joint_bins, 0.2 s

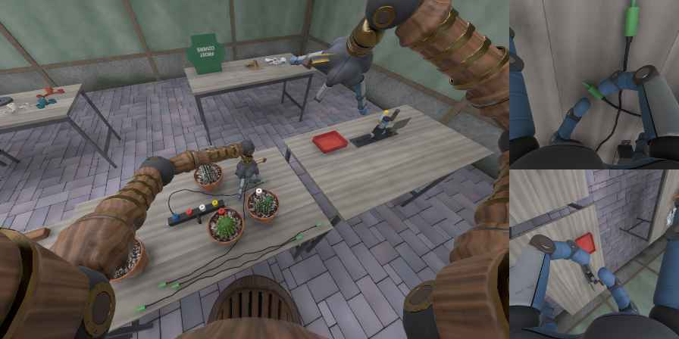R joints 52 93 -60 120 75 -99 98, 702 -223 618, 57 2 -82, 67 -58 46, 25, tips 0 -22 163, 144 0 159, 0 22 163, -144 0 159. L joints 22 64 -99 70 68 -74 125, 735 62 15, -1 0 -100, -31 -95 0, 25, tips 0 22 163, 143 0 161, 0 -22 163, -146 0 158. Torso joints 453. Base. Camera 115 1 892, 63 2 -78, 3 -100 0

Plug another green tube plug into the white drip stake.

128 128 128 128 128 128 128 34 128 128 128 128 128 128 128 128 128 128 128 128 127 126 127 124 127 131 126 33 128 128 128 127 128 128 128 128 128 128 128 128 128 128 128 128
